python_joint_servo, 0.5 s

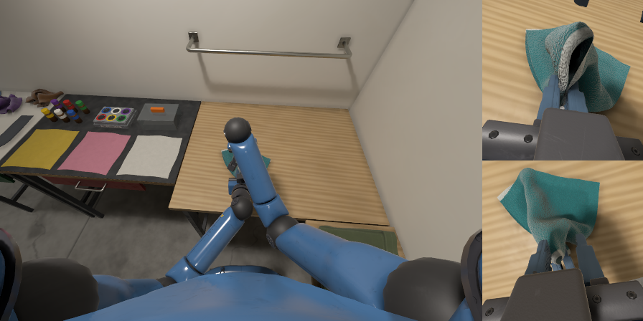R joints -30 26 104 -17 -114 31, 556 -16 813, 34 -12 -93, -19 -98 6, 36. L joints -41 -4 103 -46 -55 54, 529 3 706, 88 2 -47, 2 -100 0, 12. Torso joints 656. Base. Head 0 55. Camera 103 0 1412, 57 0 -82, 0 -100 0
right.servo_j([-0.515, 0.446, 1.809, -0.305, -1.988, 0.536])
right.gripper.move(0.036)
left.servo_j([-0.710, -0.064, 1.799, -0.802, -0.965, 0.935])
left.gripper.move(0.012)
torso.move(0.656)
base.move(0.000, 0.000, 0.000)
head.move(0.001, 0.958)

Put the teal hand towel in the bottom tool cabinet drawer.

right.servo_j([-0.496, 0.370, 1.963, -0.521, -1.955, 0.128])
left.servo_j([-0.711, -0.064, 1.800, -0.803, -0.966, 0.935])
left.gripper.move(0.007)
